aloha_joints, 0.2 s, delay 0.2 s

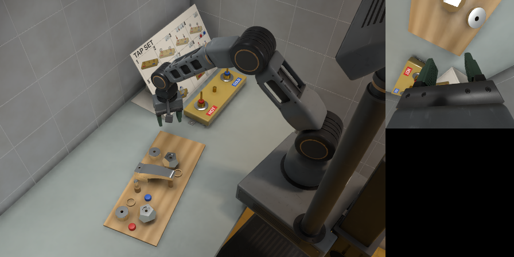R joints -17 40 92 4 51 44, 530 154 971, -6 4 -100, 49 87 0, 59. Torso joints 573. Base. Camera -149 724 1938, 46 -47 -76, -71 -70 0
[-0.296, 0.693, 1.604, 0.067, 0.896, 0.759, 0.63, 0.573, 0.000, 0.000, 0.000]

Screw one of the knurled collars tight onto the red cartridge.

[-0.467, 0.780, 1.547, 0.008, 0.819, 0.394, 0.63, 0.573, 0.000, 0.000, 0.000]
